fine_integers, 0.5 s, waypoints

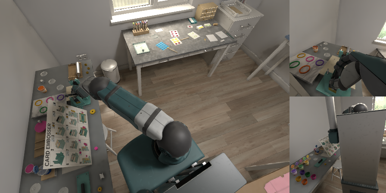R 735 360 1000, 11 54 -84, 98 -17 2, 32, tips 15 23 124, 24 71 126, 7 71 125. Base. Head -28 58. Camera 1 141 1865, 47 -25 -85, -47 -88 0
73536,36039,99979,-20722,-17525,-6379,3226,1455,2328,12403,2393,7057,12553,654,7053,12537,0,0,0,-4886,10132

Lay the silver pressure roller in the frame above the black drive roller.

76127,35118,103244,-20726,-17500,-6240,3215,1469,2339,12405,2396,7056,12552,648,7140,12540,-8,0,7,-4800,10130
